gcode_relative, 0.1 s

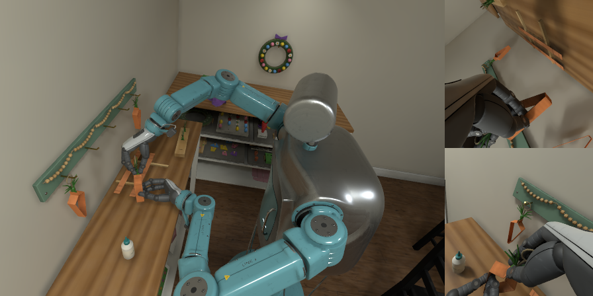R 603 17 245, -10 30 -95, 94 33 1, 2, tips 15 37 125, 22 54 126, 4 54 125. L 581 43 170, 97 23 -10, -23 97 0, 0, tips 15 -42 123, 20 -52 124, 3 -51 125. Base. Camera 365 572 825, -3 -79 -62, -99 -8 14

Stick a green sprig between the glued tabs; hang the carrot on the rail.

T1 G91 G1 X0.2 Y0.2 Z0.9 A0.0 B0.0 C0.0 S0.0
T1 M100 (thumb) -0.5 -3.5 1.0
T1 M100 (index) 0.5 3.0 1.0
T1 M100 (middle) -0.4 1.6 0.5
